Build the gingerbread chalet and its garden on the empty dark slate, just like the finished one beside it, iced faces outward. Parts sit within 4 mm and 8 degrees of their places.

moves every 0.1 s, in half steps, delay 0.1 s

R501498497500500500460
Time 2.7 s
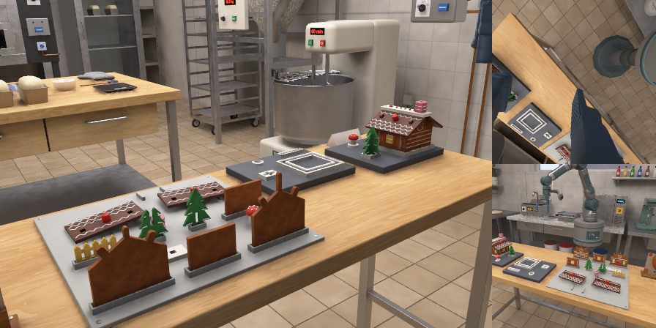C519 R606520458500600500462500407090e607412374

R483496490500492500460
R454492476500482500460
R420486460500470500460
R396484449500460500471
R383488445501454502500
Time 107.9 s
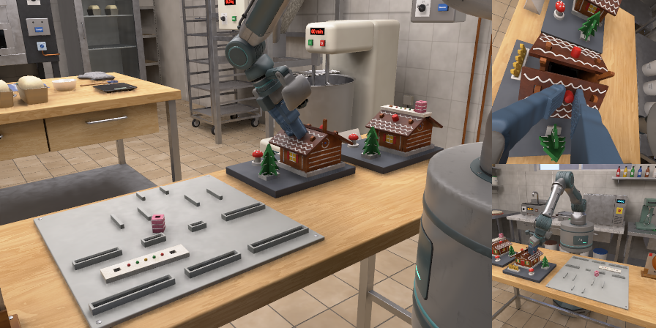C519 R530570520552585509546481413016e540455454

R501496496500500500500
hold
hold
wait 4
R501496498500500500510
R501496498500500500508
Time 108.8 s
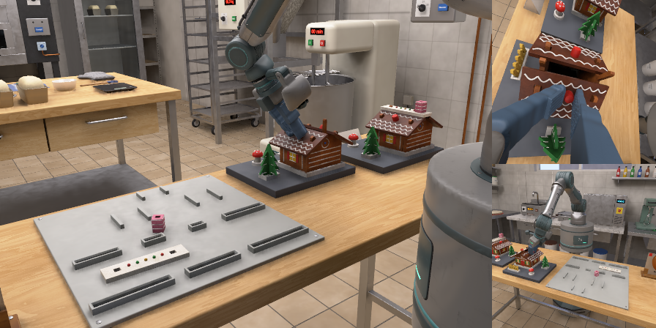C519 R530570520552585509546481413016e540455454

hold
hold
R501496496
R502494494
R498488492
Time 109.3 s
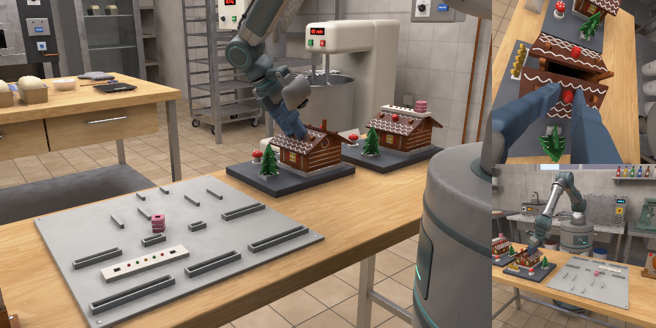C519 R530570520552585509546481413024e540455454

R495478489
R488470482
R477470467501500503500
R464476446498500506500
R447484421495500511500
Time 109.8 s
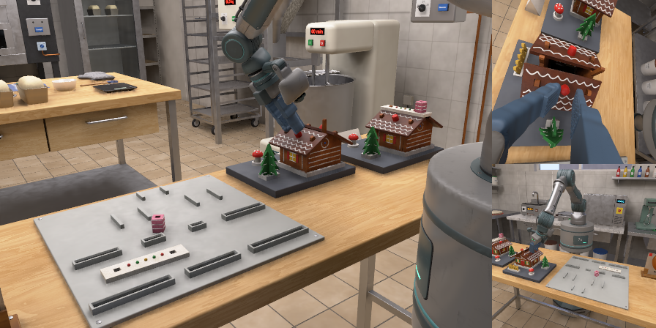C519 R527565516552585509546481413024e539451451

R437496400494500513519
R430506390493500514500
R431516388493502514500
R431522391492502516500
R430524391492502516500
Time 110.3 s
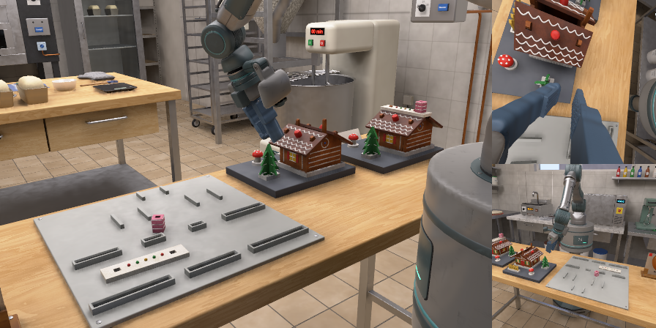C519 R511565493543590505548482414024e534443440

R431524390492500516500
R431526390492500516500
R431526390492500516500
R431526390492502516500
R431526390492502516500
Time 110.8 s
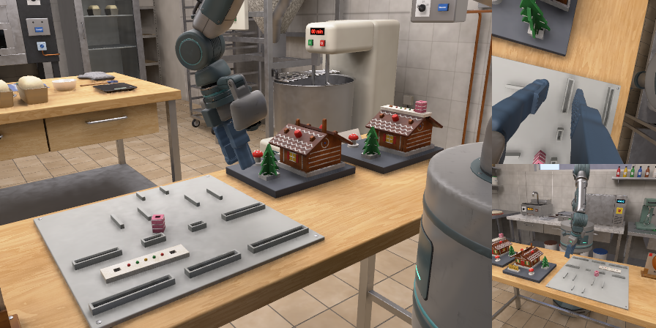C519 R494572466531595500550484415043e527441428

R429528392492502516500
R431532392493500515500
R431534392493500515500
R431536392492500516500
R434536396492502516500
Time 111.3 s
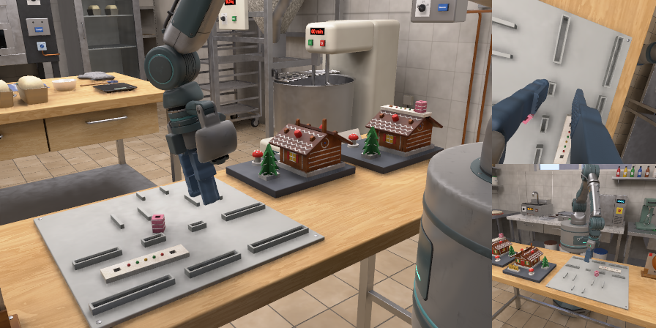C519 R476580438519598495551485415043e518443417

R438534404493502515500
R446532416494500513500
R460526440495500511500
R475520461
R489510484497500505500
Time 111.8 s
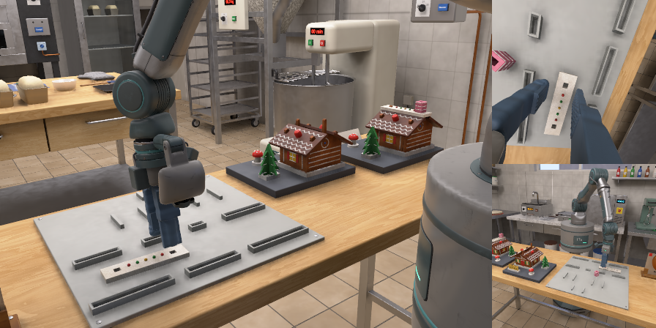C519 R462589416509599490552487416043e510448406

hold
R502498501
hold
R502504501
R501522503
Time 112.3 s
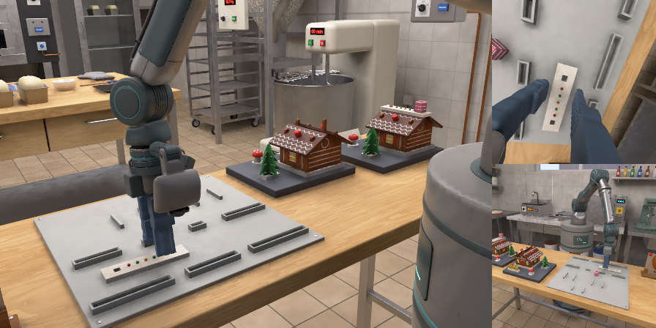C519 R460590414507599489552487416043e509449406

R501534503
R501528503
R498512503
hold
R502500501500500500488
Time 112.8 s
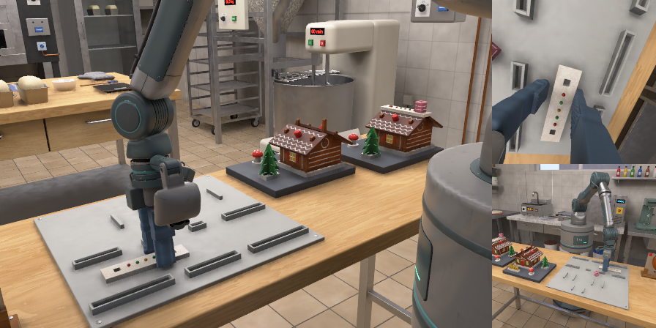C519 R460596414507599489552487416042e507453407

hold
hold
hold
hold
hold
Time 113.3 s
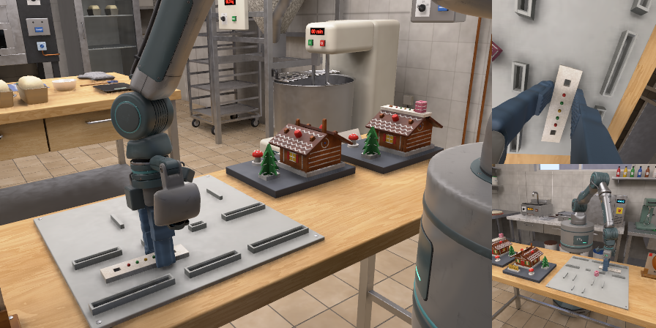C519 R459596415507599489552487416034e507454407

R503494499500500500495
R503480499
R507466504500502500500
R516456520500510500500
R531454541502518501500
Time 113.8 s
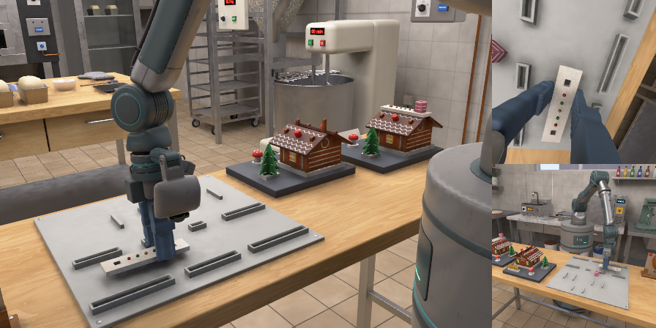C519 R460592415507599489551487415034e508451407

R551454567502528501500
R566452588503534499500
R572452596503538499500
R572452595503540499500
R573454595504540499500
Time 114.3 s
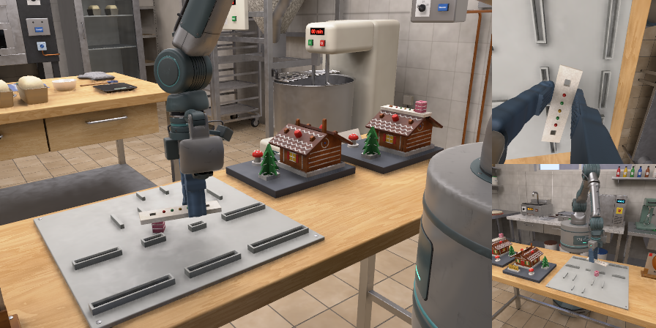C519 R474581435503599489526488404034e520440416

R574456596502540499500
R573458597502540498500
R573458597502542500500
R574460598502542500500
R575462596502540500500
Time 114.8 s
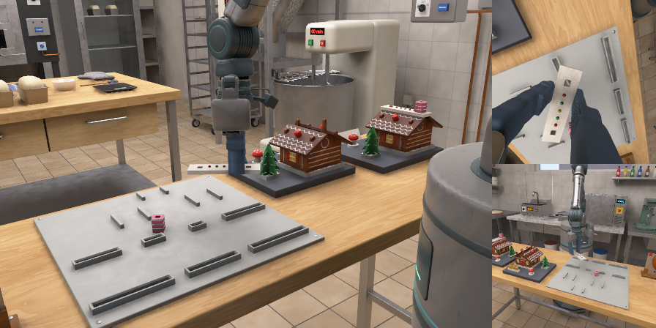C519 R492570459499599489490489401034e536431427

R573464597502540500500
R573466597502540500500
R572468596500542500500
R573468597500542500500
R574470596500542500500
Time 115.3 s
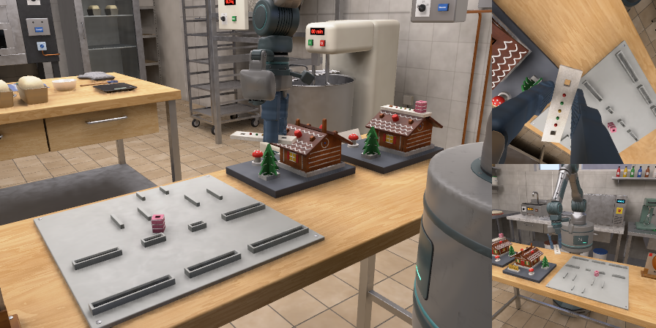C519 R511562485495599490455489411034e551428437

R576472598500542500500
R574472597500542500500
R572474596500540500500
R567478588500538500500
R559488574497532500500
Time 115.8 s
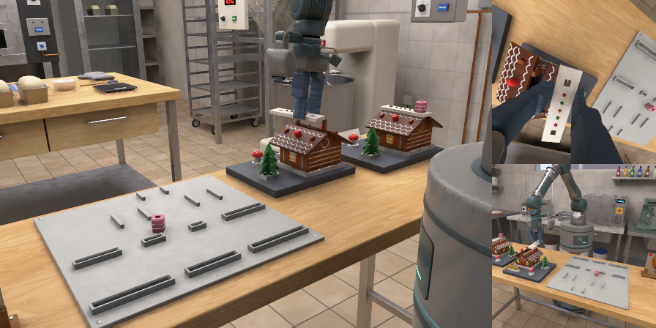C519 R529556510491599491427487433034e563430447

R539504550500522500500
R522516524500512500500
R508510506
hold
hold
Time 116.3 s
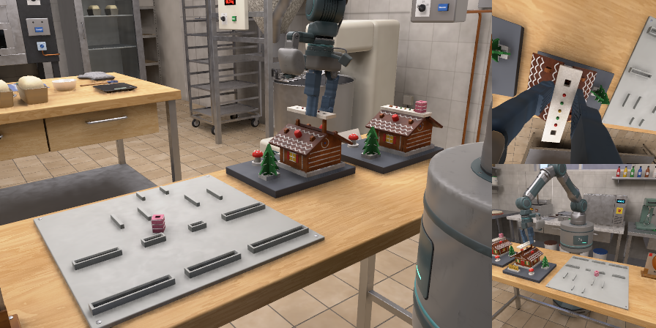C519 R536557520489599491418486444034e568435453

hold
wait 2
R499498497
R499498494
hold
hold
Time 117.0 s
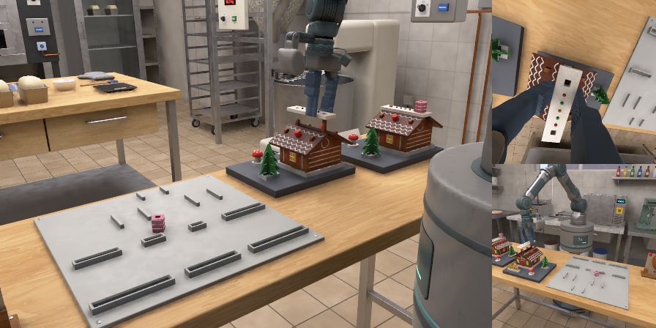C519 R536557519489599492418486444034e568435453

R501496498
hold
R503498499
R504502498501500503500
R504504498
R502508497
R501508498
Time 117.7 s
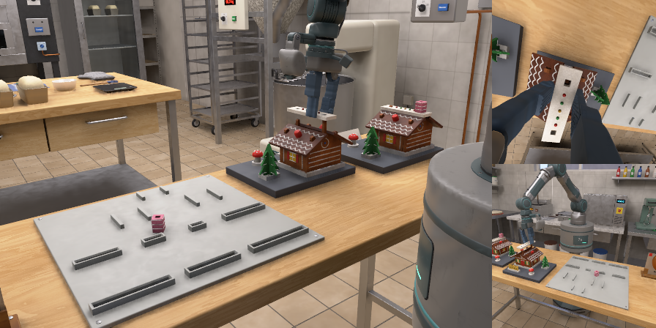C519 R536558520488599492418485444034e568435454

R499510497
R501508498
R502508497
R502508497
R501510496
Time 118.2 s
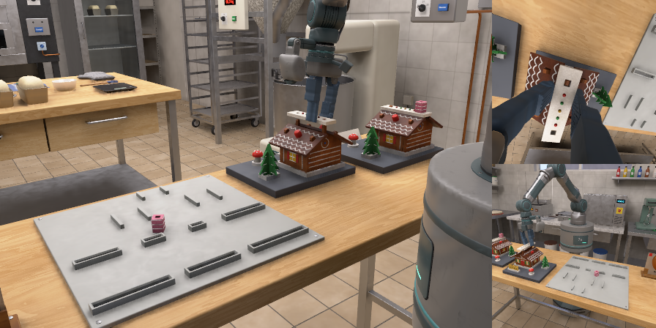C519 R536561520488599492418485444034e568437455

R499510497
R501510498
R501508498
R502508497
R502508497
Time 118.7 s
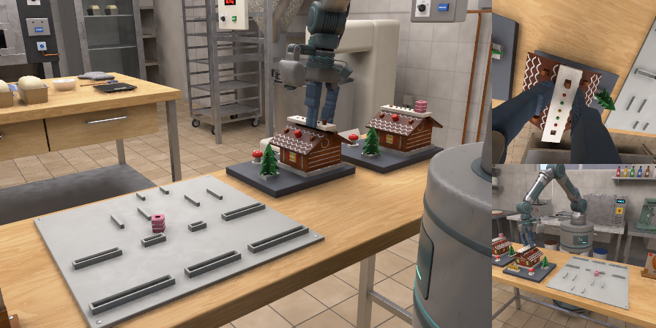C519 R536564520488599492418485444034e567438456

R501508498
R501506498
hold
R502496497
R499496497
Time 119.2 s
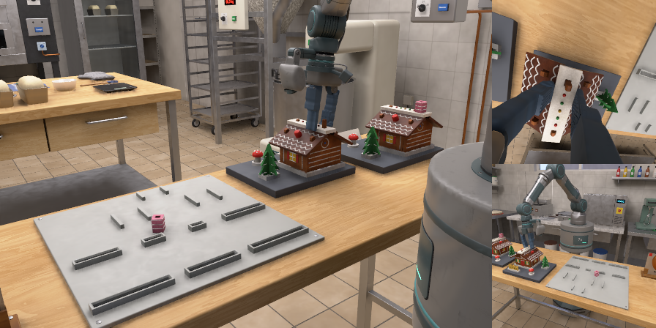C519 R536566520488599492418486444034e567439457

hold
hold
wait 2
R502498497500500500510
R502496497500500500509
hold
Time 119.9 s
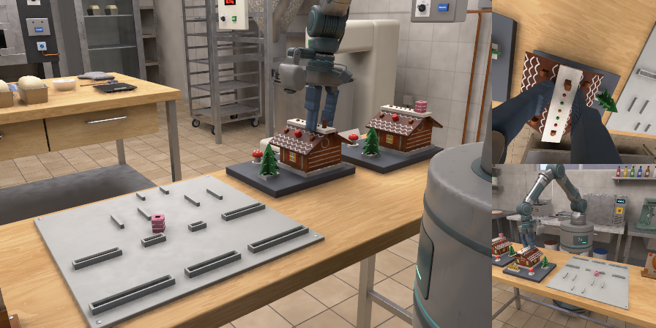C519 R536566520488599492418485444037e567439457

hold
hold
R499494497
R498490496
R498482496
R497474493
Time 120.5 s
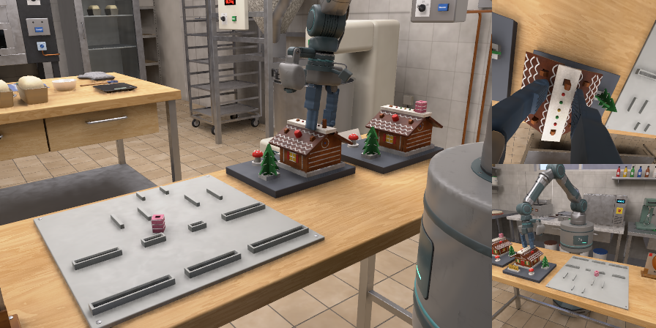C519 R536566520488599492418485444043e567439457

R492456490
R482444480500504500500
R453454458501510498500
R424480437501514496492
R407506423500516496500
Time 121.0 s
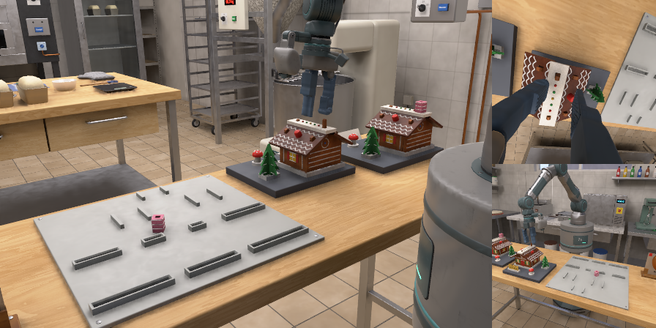C519 R532556516488599492416486447043e566433451

R407524423500518496500
R409530421500518496500
R408530421500518496500
R407530420502518496500
R408530422501518498500
